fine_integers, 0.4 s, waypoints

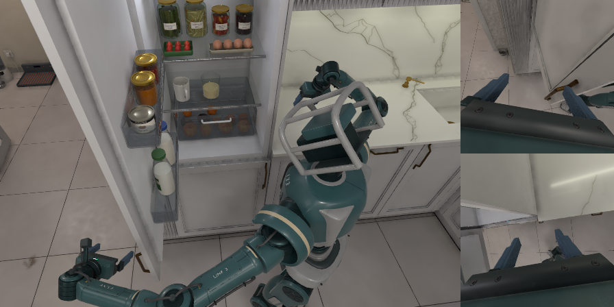R 300 -391 366, 38 -6 -92, -64 -74 -21, 70. L 488 512 202, 35 -68 -64, -90 -44 -3, 110. Camera -93 624 1145, 43 -54 -72, -78 -62 0
30032,-39145,36630,-27989,10947,-5804,6968,48819,51236,20152,21202,-13430,10177,10977

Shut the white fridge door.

30027,-39156,36653,-27986,10947,-5806,6968,50339,47355,20170,21232,-13420,10235,10977
